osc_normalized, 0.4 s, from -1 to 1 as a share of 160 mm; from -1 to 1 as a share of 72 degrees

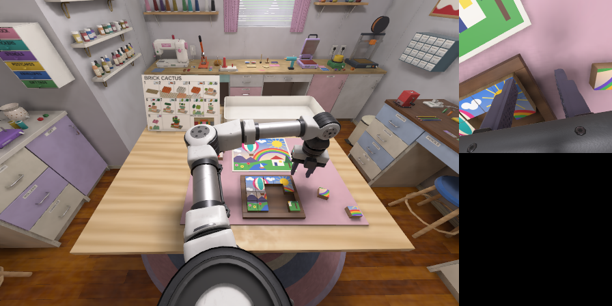R 622 -311 74, 0 1 -100, -30 -95 -1, 46. Base. Camera 251 -5 577, 70 -5 -71, -7 -100 0

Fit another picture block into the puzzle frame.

[0.429, -0.521, -0.013, -0.004, 0.002, -0.308, 0.16, 0.000, 0.000, 0.000]
